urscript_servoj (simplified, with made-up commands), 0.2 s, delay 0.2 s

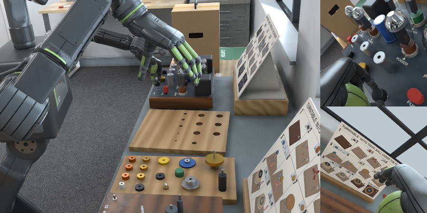R joints 131 65 -85 105 -93 104 -129, 422 -336 453, 0 0 -100, 97 -26 0, 96, tips 15 -12 123, 21 106 124, 4 106 125, -13 107 122, -28 104 102. L joints 62 91 -76 111 47 -74 93, 395 535 106, 1 -1 -100, -48 -88 0, 11, tips 15 -28 124, 16 -63 125, 7 -45 63, -10 -42 56, -22 -42 51. Torso joints 437. Base. Camera 399 -1087 735, 0 91 -42, 100 -3 -7
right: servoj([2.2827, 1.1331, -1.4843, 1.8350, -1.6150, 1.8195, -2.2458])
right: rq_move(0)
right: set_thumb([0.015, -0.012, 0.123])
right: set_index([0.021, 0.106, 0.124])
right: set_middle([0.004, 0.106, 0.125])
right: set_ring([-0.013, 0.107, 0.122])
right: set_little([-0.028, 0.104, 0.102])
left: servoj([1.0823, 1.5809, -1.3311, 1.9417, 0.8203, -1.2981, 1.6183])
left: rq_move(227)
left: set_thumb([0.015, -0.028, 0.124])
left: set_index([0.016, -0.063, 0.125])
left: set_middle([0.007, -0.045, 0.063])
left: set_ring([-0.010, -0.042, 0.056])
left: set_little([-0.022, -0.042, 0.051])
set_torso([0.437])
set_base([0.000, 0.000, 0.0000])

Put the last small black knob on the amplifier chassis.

left: servoj([1.0744, 1.5809, -1.3375, 1.9378, 0.8111, -1.2872, 1.6273])
left: rq_move(255)
left: set_thumb([0.016, -0.043, 0.120])
left: set_index([0.018, -0.050, 0.121])
left: set_ring([-0.010, -0.043, 0.056])
left: set_little([-0.021, -0.042, 0.050])
set_base([0.000, 0.000, 0.0003])
